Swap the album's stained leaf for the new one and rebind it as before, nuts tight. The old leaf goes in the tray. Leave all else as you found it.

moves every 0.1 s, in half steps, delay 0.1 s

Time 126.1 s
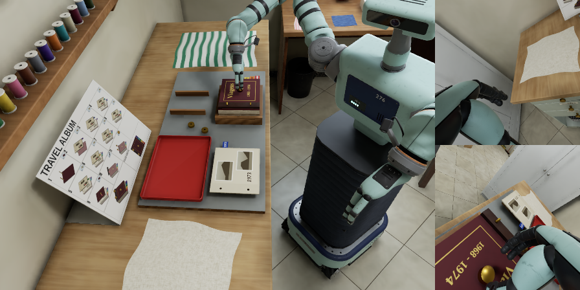C549 R508692499499600501490501400042t512512604i520566605m506567605e567628560 L567649333500600500583500556081t513510603i518411604m503410605e652635327

hold
hold
hold
R500498503
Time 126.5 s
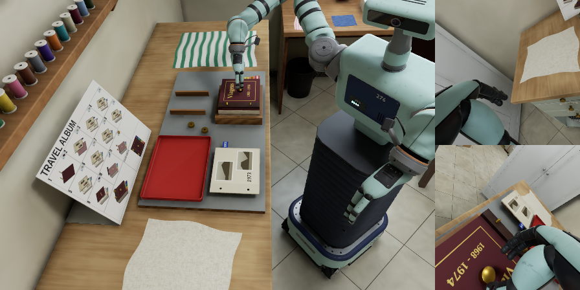C549 R508692499499600501489501401042t512512604i520566605m506567605e567628560 L567649333500600500583500556081t513510603i518411604m503410605e652635327

R500498503
hold
hold
R503508500
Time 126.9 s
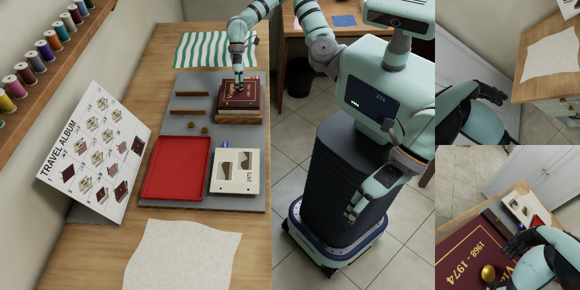C549 R508692499499600501489501401042t512512604i520566605m506567605e567628560 L567649333500600500583500556081t513510603i518411604m503410605e652634327

R504518501498498499500
R504520501
R503520502
R502520501
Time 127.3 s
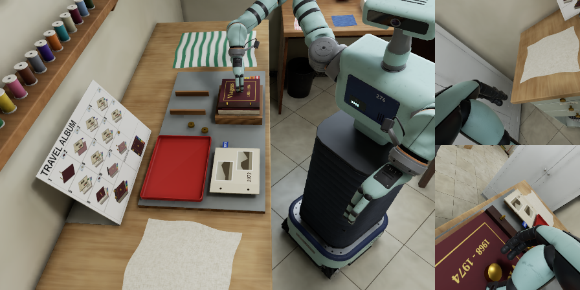C549 R508696499500600500490500400042t512512604i520566605m506567605e566629560 L567649333500600500583500556081t513510603i518411604m503410605e652635327

R502516501
R502506501
R503500500
hold
hold
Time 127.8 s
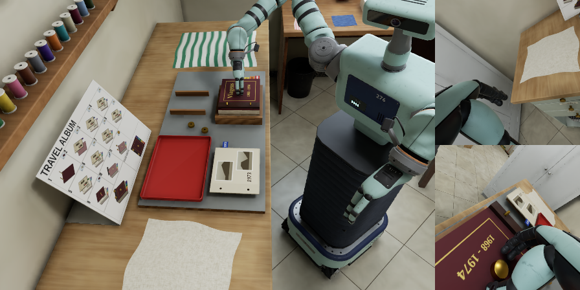C549 R508700499500600500490500400042t512512604i520566605m505567605e565629559 L567649333500600500583500556081t513510603i518411604m503410605e652634327

Rt500503500i500497500m500497500
Rt500505500i500495500m500495500
Rt500505500
Rt500505500i500495500m500495500
Ri500495500m500495500
R502498501t500504500i500495500m500495500
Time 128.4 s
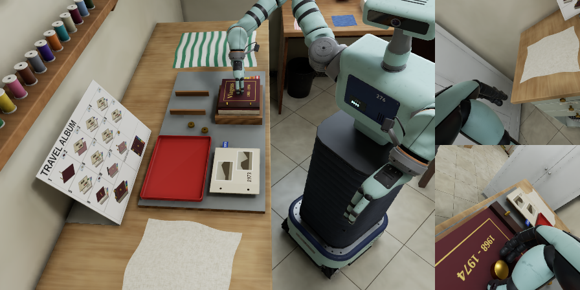C549 R508699499500600500490500400034t512515605i520562605m505562605e565629559 L567649333500600500583500556081t513510603i518411604m503410605e652635327

Rt500505500i500495500m500495500
Rt500505500i500495500m500495500
Rt500505500i500494500m500495500
Rt500506500i500494500m500495500
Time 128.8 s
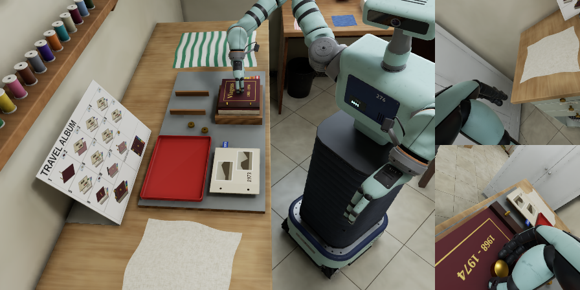C549 R508699499500600500490500400023t512519605i521555606m505555605e565629559 L567649333500600500583500556081t513510603i518411604m503410605e652635327

Rt500506500i499494500m500495500
Rt500504500i499494500m500500499
Rt501507499i499497499m500498499
Rt502515495i499494497m500494497
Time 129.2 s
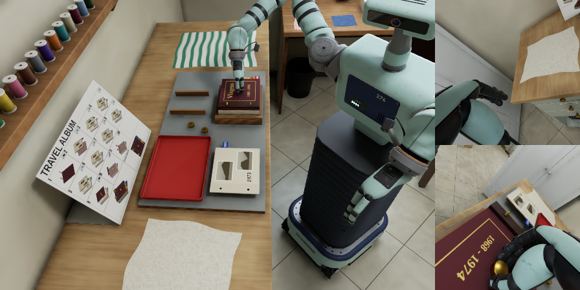C549 R508699499500600500490500400018t512521605i520551606m505553605e565629559 L567649333500600500583500556081t513510603i518411604m503410605e652635327

Rt502522492i498491496m499490496
Rt502522492i498490496
Ri498489496m499490496
R502496501497500500500t502521493m500490496
R502492501494500501500
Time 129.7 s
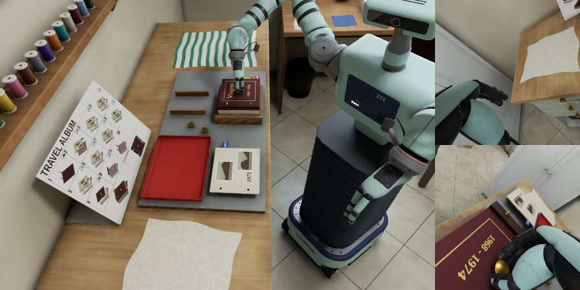C549 R508699499500600500490500400016t513523604i520551605m505552605e565629559 L567649333500600500583500556081t513510603i518411604m503410605e652635327

R502490501493500500500
R502486501494500501500
R504482501
R504480501
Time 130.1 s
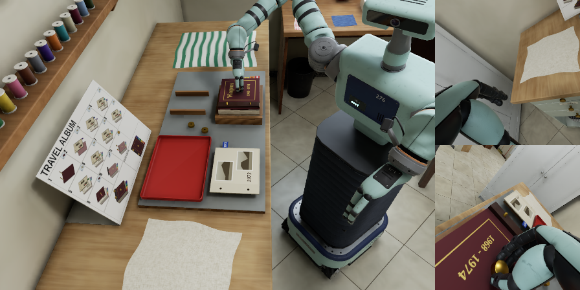C549 R508698499500600496490496401016t512523604i520551605m505552605e566630560 L567649333500600500583500556081t513510603i518411604m503410605e652635327

R503476500
R503474500
R503474500
R502476501
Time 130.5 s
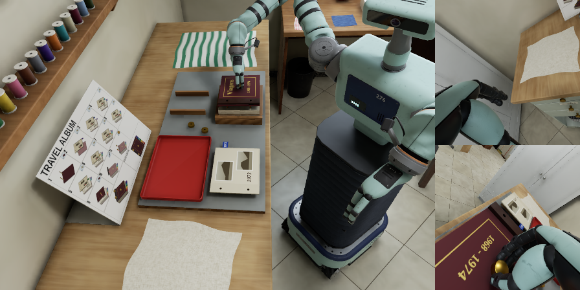C549 R508694499500600496490496401016t512523604i520551605m505552605e567629560 L567649333500600500583500556081t513510603i518411604m503410605e652634327

R502480501
R503482500
R503486500
R502490501
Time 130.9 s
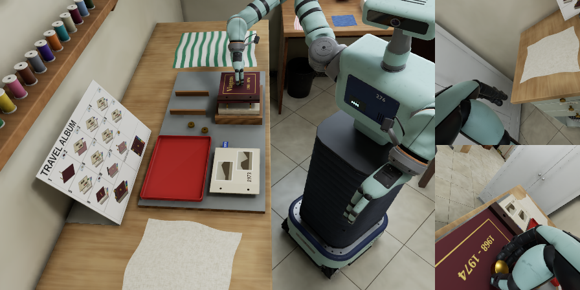C549 R508690499500600496490496401016t512523604i520551605m505552605e568628560 L567649333500600500583500556081t513510603i518411604m503410605e652634327

hold
hold
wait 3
R506494499
hold
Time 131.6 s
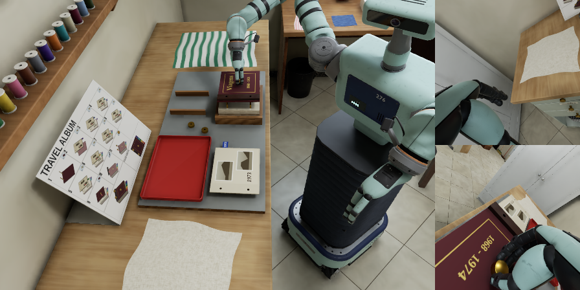C549 R508689499500600495490495401016t512523604i520551605m505552605e569628560 L567649333500600500583500556081t513510603i518411604m503410605e652634327

hold
hold
R497490500499494502500
R493484500500486503500
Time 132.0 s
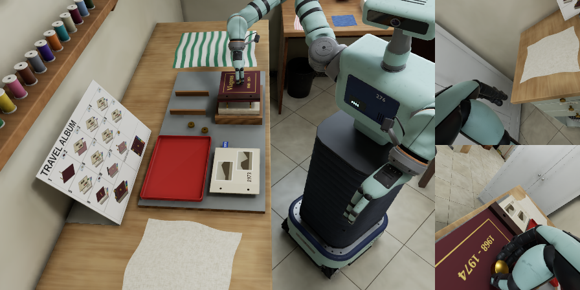C549 R508689499499600495492495400016t512523604i520551605m505552605e568628560 L567649333500600500583500556081t513510603i518411604m503410605e652634327

R491484499502478501500
R491488499502470501500
R492492497502466501500
R492494497500464500500
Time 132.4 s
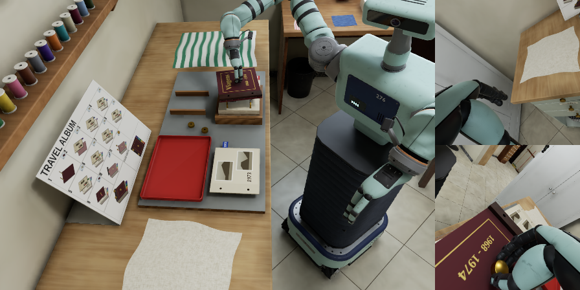C549 R506687499499600496511496401016t512523604i520551605m505552605e564629559 L567649333500600500583500556081t513510603i518411604m503410605e652635327

R494496498500464500500t501520493
R494496498500464500500
R494496498500464500500
R494494498499464502500
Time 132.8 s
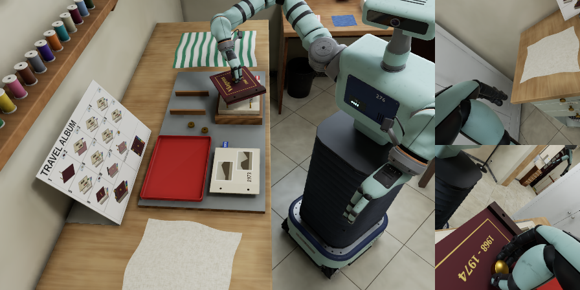C549 R503687498500600496541497409016t512523604i520551605m505552605e553633557 L567649333500600500583500556081t513510603i518411604m503410605e652634327

R494494498499464502500
R495496497500464500500
R495496497500464500500
R493494495500464500500
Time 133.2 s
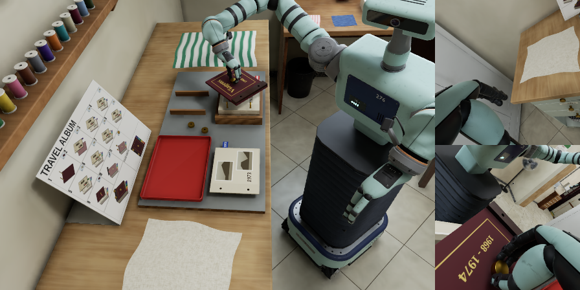C549 R502687498501600496562496422016t512523604i520551605m505553605e547636554 L567649333500600500583500556081t513510603i518411604m503410605e652634327

R494496498500464500500
R494496498502464501500
R495496497502464501500
R495494497500464500500
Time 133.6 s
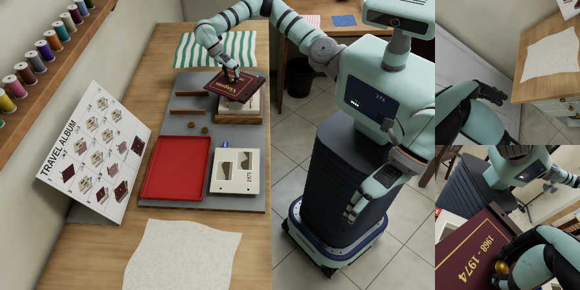C549 R499687497502600497584497445016t512523604i520551605m505553605e537641550 L567649333500600500583500556081t513510603i518411604m503410605e652634327

R495496497500464500500
R495496497500464500500
R495496497500464500500
R495496497500464500500e472506473
